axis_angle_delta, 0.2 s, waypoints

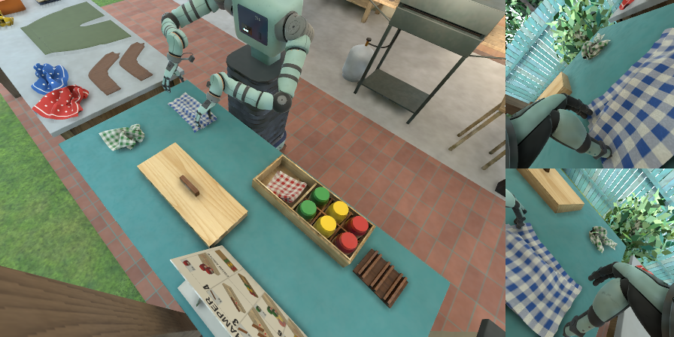R 504 -135 880, -16 0 -99, 99 0 -16, 75, tips 13 -5 104, 18 83 105, 3 83 105. L 513 78 802, 1 0 -100, -100 0 -1, 59, tips 13 -6 107, 17 -76 106, 3 -79 106. Base. Camera 1006 773 1646, -45 -33 -83, -68 73 7

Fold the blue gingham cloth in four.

right position: 0.0 0.0 0.0; gripper: 7.5; index: 0.0 -0.1 -0.1; middle: 0.0 0.1 -0.1
left position: -0.3 -0.2 0.4; rotation: -0.45 -0.57 0.69 0.1; gripper: 6.4; thumb: 0.0 0.9 -0.2; index: 0.0 -0.3 -0.1; middle: 0.0 0.1 0.0
